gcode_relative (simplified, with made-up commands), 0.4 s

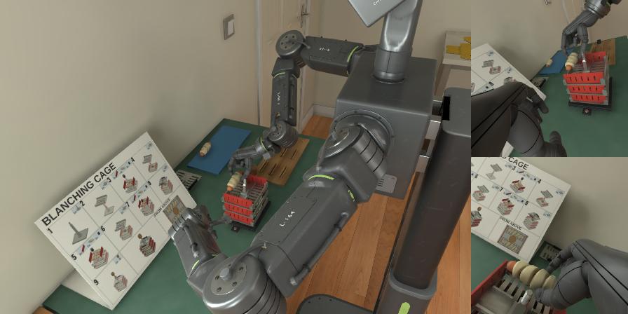R 430 -15 137, 17 30 -94, 99 0 17, 14, tips 13 22 104, 13 59 105, 5 38 53, -9 35 47, -18 35 43. L 399 205 133, -15 -34 -93, -70 70 -14, 18, tips 14 -18 90, 14 -61 91, 5 -36 62, -8 -34 56, -18 -33 50. Base. Camera 15 759 855, 38 -71 -59, -90 -44 -5

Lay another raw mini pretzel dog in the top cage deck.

T1 G91 G1 X-2.4 Y0.0 Z-20.0 A0.3 B-0.3 C-0.5 S0.0
T1 M100 (thumb) -0.9 -5.3 1.1
T1 M100 (index) -1.1 5.2 1.1
T1 M100 (middle) 0.0 0.0 1.1
T1 M100 (ring) 0.3 0.6 1.7
T1 M100 (little) -0.4 0.0 1.0
T2 G91 G1 X0.0 Y0.0 Z0.0 A0.0 B0.0 C0.0 S18.3
